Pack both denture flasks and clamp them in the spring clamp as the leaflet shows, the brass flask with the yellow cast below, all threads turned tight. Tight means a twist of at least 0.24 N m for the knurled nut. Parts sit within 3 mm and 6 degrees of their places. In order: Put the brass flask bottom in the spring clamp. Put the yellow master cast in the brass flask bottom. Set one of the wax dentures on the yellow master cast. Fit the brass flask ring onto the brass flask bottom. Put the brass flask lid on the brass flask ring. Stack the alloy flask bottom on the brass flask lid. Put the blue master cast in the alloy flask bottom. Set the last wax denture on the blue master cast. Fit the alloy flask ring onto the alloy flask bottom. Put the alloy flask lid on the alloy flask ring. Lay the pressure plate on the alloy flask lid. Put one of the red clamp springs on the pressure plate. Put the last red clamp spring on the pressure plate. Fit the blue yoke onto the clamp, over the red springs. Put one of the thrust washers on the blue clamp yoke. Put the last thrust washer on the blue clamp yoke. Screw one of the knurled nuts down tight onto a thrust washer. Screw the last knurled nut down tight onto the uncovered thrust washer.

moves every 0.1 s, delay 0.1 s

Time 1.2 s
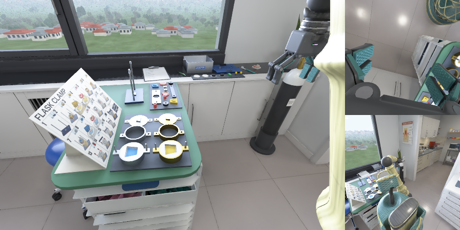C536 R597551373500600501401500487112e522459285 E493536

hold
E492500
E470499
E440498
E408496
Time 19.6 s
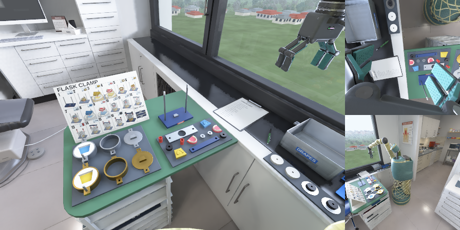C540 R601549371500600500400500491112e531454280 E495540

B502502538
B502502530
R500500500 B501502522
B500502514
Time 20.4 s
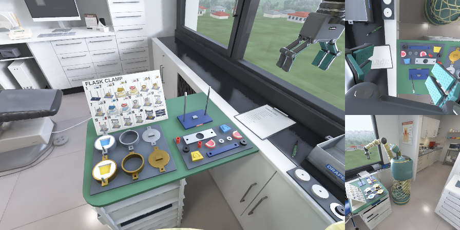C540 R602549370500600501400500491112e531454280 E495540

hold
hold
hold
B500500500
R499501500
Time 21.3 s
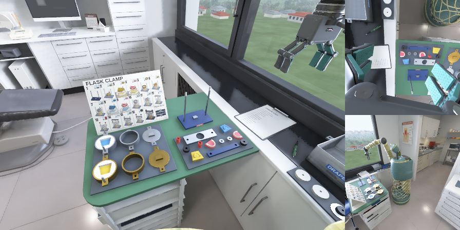C540 R599552372500600497401500486112e531455282 E495540

R483519506494491499500e501504510
R479523507493490498500e501505513
R475528508492487498500e501506515
R472531508491485498500e501507517
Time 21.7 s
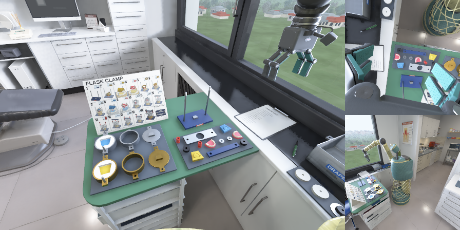C540 R590563375505599486405500469112e531457288 E495540

R470533508490484498500e501508519
R466535507490482499500e502508520
R463537506490481499500e502509521
R460539505489479499500e501511522
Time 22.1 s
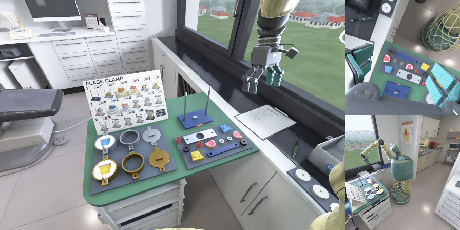C540 R577576378512596475415497448112e532461297 E495540

R457540504489477499500e502512523
R454540502490476500500e502513523
R452539500490476501500e502514524
R449540498490475502500e503515525
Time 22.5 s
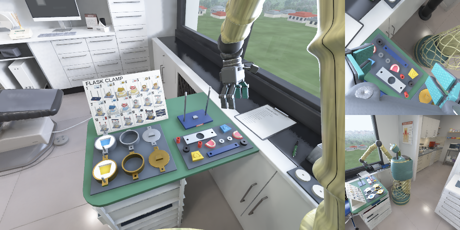C540 R558594379524591466438487423112e532467308 E495540

R447539496490474503500e503516525
R445537494491472503500e503517524
R444534492492473504500e503516523
R441532490493473506500e504517524
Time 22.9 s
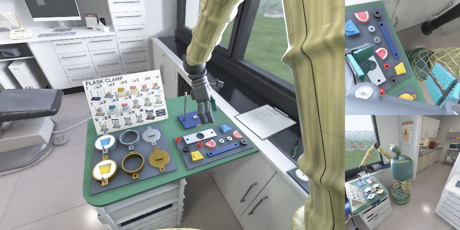C540 R534611377536586465475473407112e532475318 E495540

R439530489494473507500e505518523
R439526486494473507500e504519522
R438522484495473508500e504519521
R437518483496474509500e505519520
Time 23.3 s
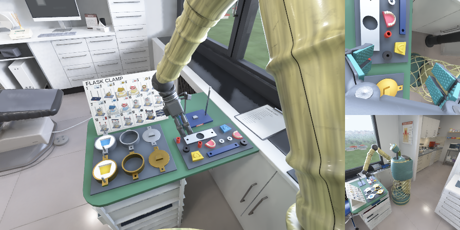C540 R507624372542587473518463409112e532483328 E495540

R438514483497476510500e506518520
R440509482498477511500e506518519
R441505481499478511500e506517517
R441502479499480512500e505518516
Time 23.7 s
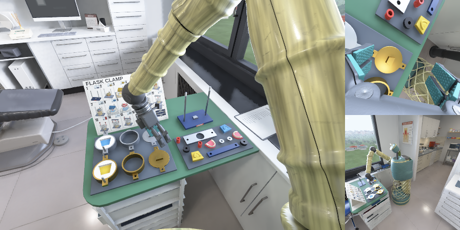C540 R479629364537592485555465424112e533492337 E495540

R444499480499482512500e504517515
R447496479500483512500e503517514
R451493480501485511500e503516513
R455490480501486511500e503515512
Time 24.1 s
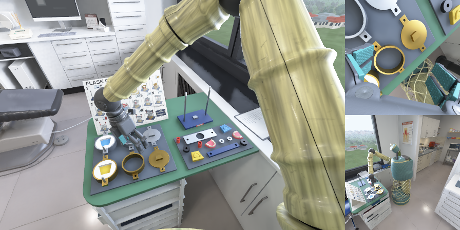C540 R455628355524597494579476444112e534499342 E495540

R459489481500487511500e503514510
R464489483500489510500e502513509
R469488486501491509500e502511508
R473488488501493508500e502510507
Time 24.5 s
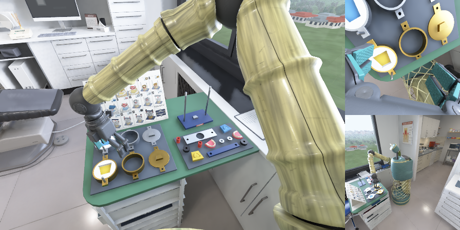C540 R437623347511599499591490460112e534504346 E495540

R478490489501494507500e502509506
R483492491500495506500e502507505
R487493494500497504500e501505504
R491495496500498503500e501503502
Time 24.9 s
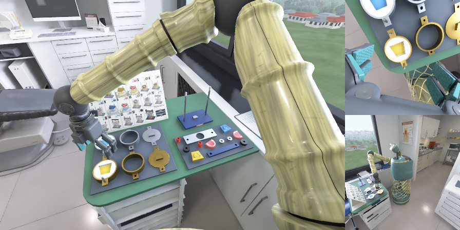C540 R428619343501600500595499468112e534507348 E495540

R496498498e501502501
Re501501501
hold
hold
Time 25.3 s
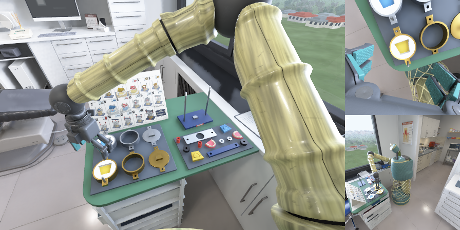C540 R426618343499600500595501469112e534508349 E495540

hold
R500507500
R500515500
R500525500
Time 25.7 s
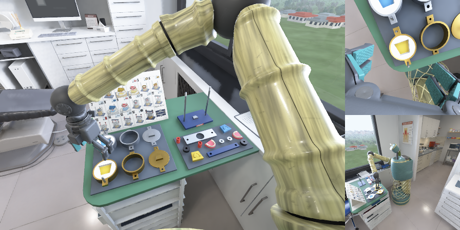C540 R426621343499600500595501469112e533509349 E495540

R501533500e491516507
R501537500e490519508
R501538501e488518507
R500538500e487517506
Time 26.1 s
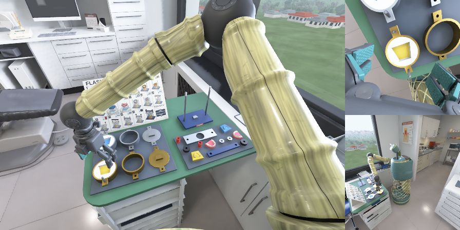C540 R427637343500600500595500469112e529517352 E495540

R500537500e487518506
R500535500e488518506
R500531501e489516505
R500523500e492512503
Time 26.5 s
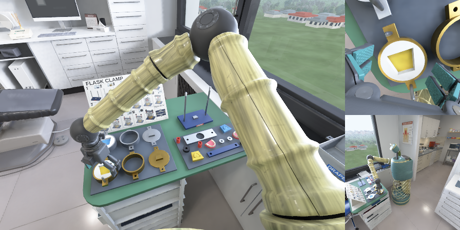C540 R427653343500600500595500469112e523525355 E495540

R499513499e495507501
R500505500e498502500
hold
hold
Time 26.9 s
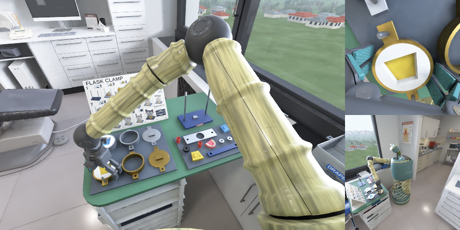C540 R427656343500600500595501469112e522526355 E495540

hold
R500500500501500500460
R500500500501500500460
R500499499500500500460
R500500499500500500460
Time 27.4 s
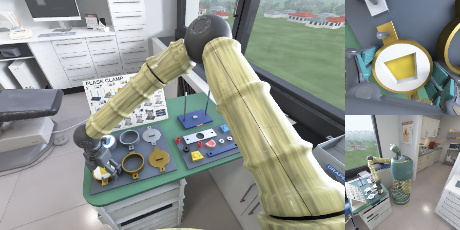C540 R427656343500600501595501469099e522526355 E495540

R500500500500500500490
R500500500500500500490
R500500500500500500490
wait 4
R500493500
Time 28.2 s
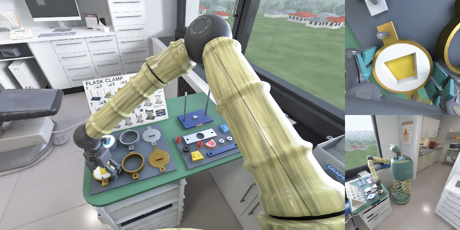C540 R427656343500600501595501469099e521526355 E495540

R500485500
R501474500e512490499
R504464502e517485498
R512461510
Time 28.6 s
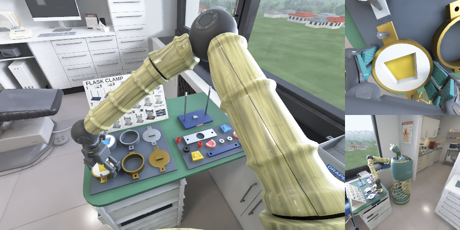C540 R428646343499600501595501469098e526521354 E495540

R521463518
R528466523
R533468528500499500500e545490500
R534471529
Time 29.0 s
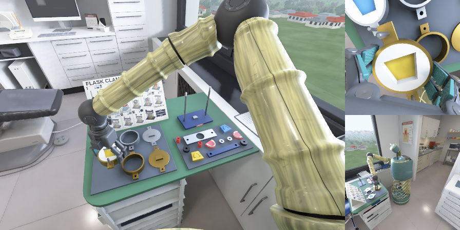C540 R439632353499600501595501470098e543514354 E495540

R536472530
R536473531500499500500
R537475531e543498497
R537476531500499499500e541500497
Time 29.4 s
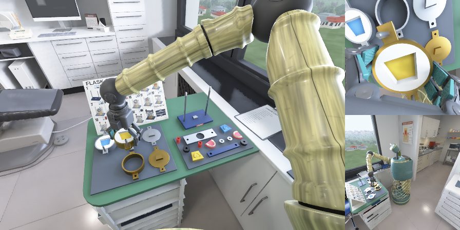C540 R455621366499600501596502471098e563511352 E495540

R537477532
R537477532500499500500
R537478531
R538479532501499499500e534502493
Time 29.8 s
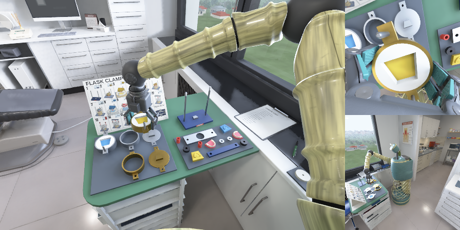C540 R472612380499600500596502473099e580511349 E495540

R538480532501499499500e532504493
R538480532500499500500
R537480532500499500500
R537481532
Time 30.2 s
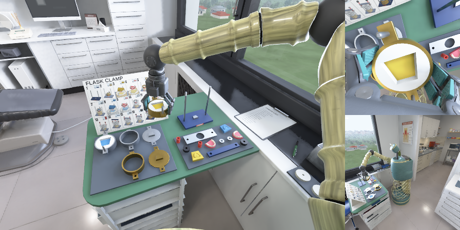C540 R489604395499600500597501474099e594512346 E495540

R537482532501499500500e524505494
R539484533501498499500
R539485533
R537485532500499500500
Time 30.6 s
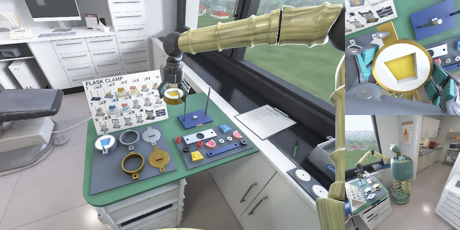C540 R506598409499600501597501477099e603515343 E495540

R538486532e518509496
R539488533
R539491534
R536495531501499499500
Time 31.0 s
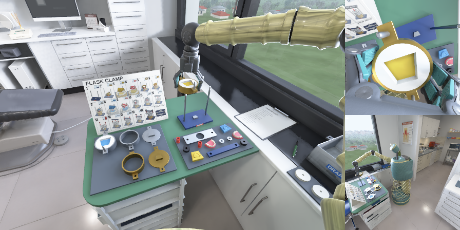C540 R523594424498600500597502477098e610518342 E495540

R533501528501499499500e508512502
R523510520
R512519511
R503530504
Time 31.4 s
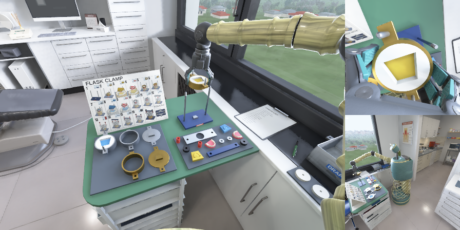C540 R534599433499600501598501478098e612524343 E495540

R499539500
R498543499e501519508
R498540499
R499529499
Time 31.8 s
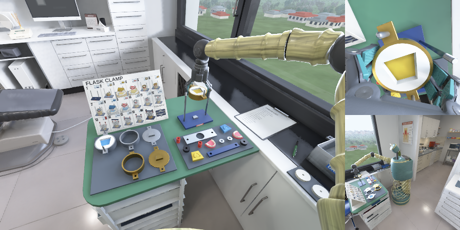C540 R534620434499600501598501478098e612531347 E495540

R499515499
R499504499
R499499499
hold
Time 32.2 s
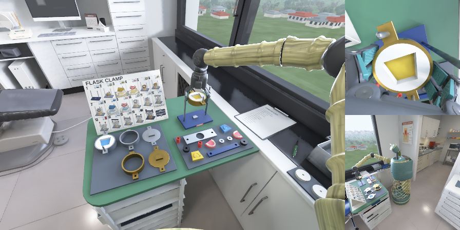C540 R534623434499600501598501478099e612533348 E495540

hold
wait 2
R499496499
hold
hold
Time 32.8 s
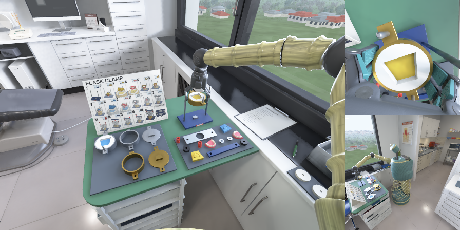C540 R534623434499600501598501478099e612533348 E495540

R499497499
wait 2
R501503498
R503511497500500501500
R503525498e505514503
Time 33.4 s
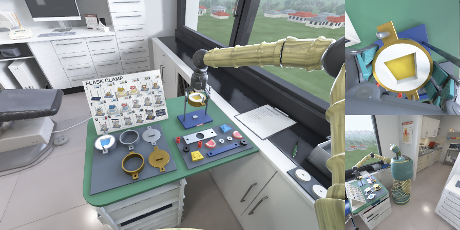C540 R535626433499600501598501478099e613534348 E495540

R501535499e501519507
R499541499e498520508
R499539499
R500528499
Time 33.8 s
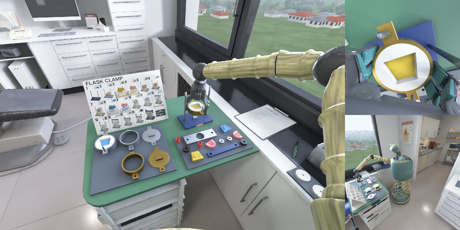C540 R535644433499600501598501478098e612543351 E495540

R500515499
R499505499
hold
hold
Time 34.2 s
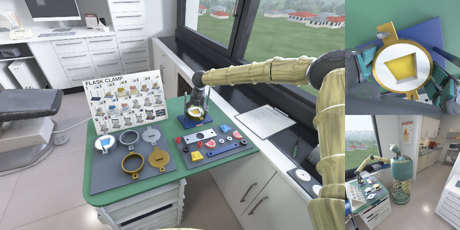C540 R535649433499600501598502478099e612545352 E495540

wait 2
R500498500
R500499500
R500501499
R499501499
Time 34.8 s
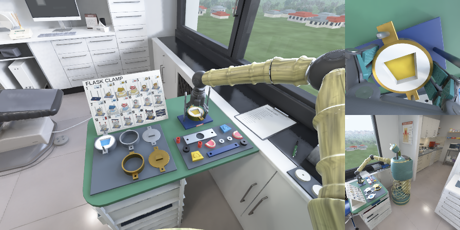C540 R535650433498600501598502478099e612545352 E495540

R499502499
R500502500
R500503500
R499502499
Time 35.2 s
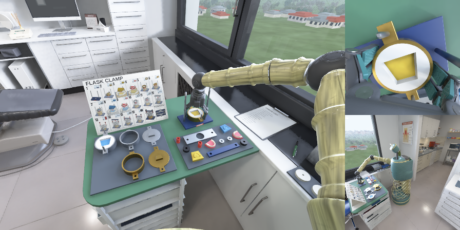C540 R535652433499600501598502478099e611546353 E495540

R499502499
hold
R500500500
hold
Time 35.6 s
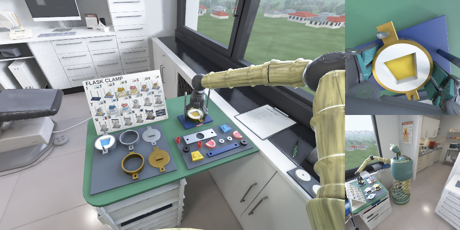C540 R535654433499600501598502478099e611547353 E495540

R499498499
hold
hold
R500500499500500500510
R500500499500500500509
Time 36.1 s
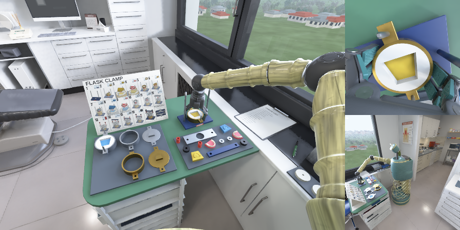C540 R535654433499600501598501478101e610547353 E495540

hold
hold
hold
hold
hold
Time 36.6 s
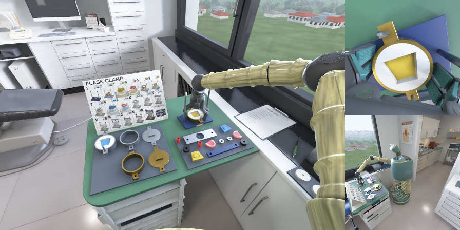C540 R535654433499600501598502478108e611547353 E495540

hold
hold
R500500500
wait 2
R499493500e503499498
R500484500e504496497
R500470500e505487494
R499458500e504480492
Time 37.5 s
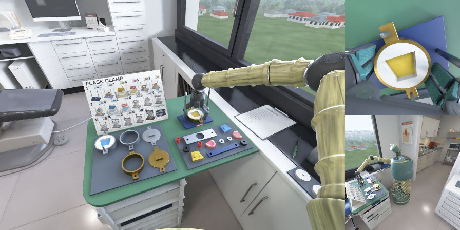C540 R535650433499600501598502478108e612544352 E495540

R499450500e504478491
R500448499e505477489
R501446500e503476490
R501446500e502477490
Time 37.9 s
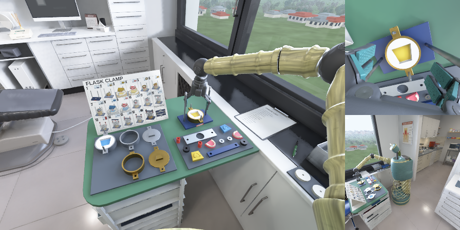C540 R535627433498600502598502478108e614534347 E495540

R500446500e501478490
R499448499e500480491
R498454494e501481490
R498465487500498500500e505484489
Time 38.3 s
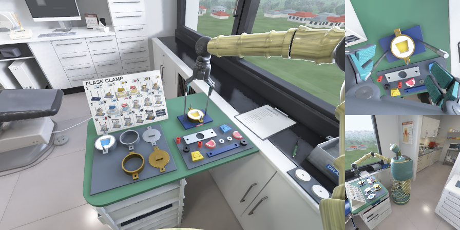C540 R536604433498600502598502478108e615525343 E495540

R497481474500495500500e512489487
R496496462500493499500e517493486
R496509455500489499500e520499486
R495518453499486500500e520503487
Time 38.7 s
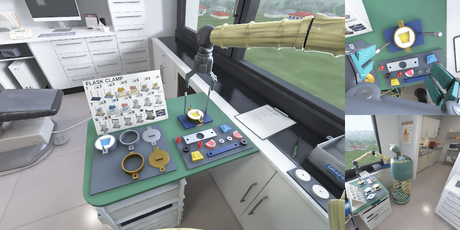C540 R534598420499600502599501487108e622522337 E495540

R495525453499485500500e520507489
R495528453499485500500e517509492
R494530455499485500500e515510494
R495532455499485500500e513511495
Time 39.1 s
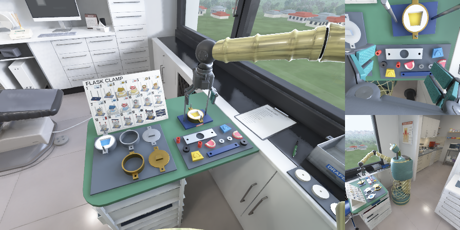C540 R532609399499600502600501510108e630525332 E495540

R495532457499485500500e511511497
R495533458499485500500e509512499
R495534459500485500500e507512500
R495535459500486500500e504513502
